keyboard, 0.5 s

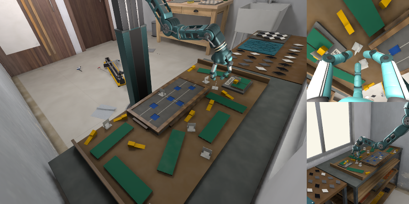R 330 473 766, 0 100 0, -91 0 42, 33, tips 0 -25 153, 21 12 152, -21 12 153. Base. Camera 563, -4 64 77, 100 7 0

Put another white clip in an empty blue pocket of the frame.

> f26 s1 q1 x14 thumb 0 9 0 index -6 -3 0 middle 7 -4 0
